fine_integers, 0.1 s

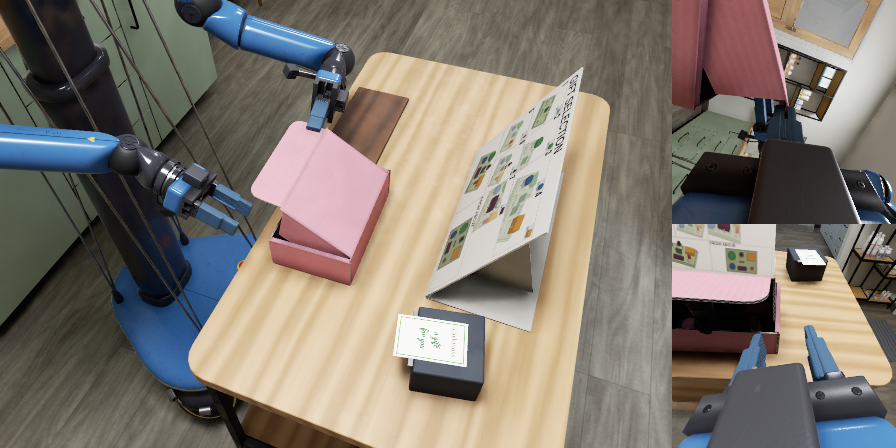R 357 -168 124, 93 -1 -36, 9 -96 25, 51. L 410 63 162, 16 -99 -2, 15 0 99, 2. Base. Camera 776 -691 880, -25 58 -77, 93 37 -2
35731,-16814,12367,24483,3290,16697,5069,41021,6345,16181,15726,2481,103,216,0,0,0

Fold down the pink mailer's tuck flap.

34432,-15709,13570,24367,5446,14527,5069,41028,6342,15719,15605,918,1661,294,-4,-6,-2
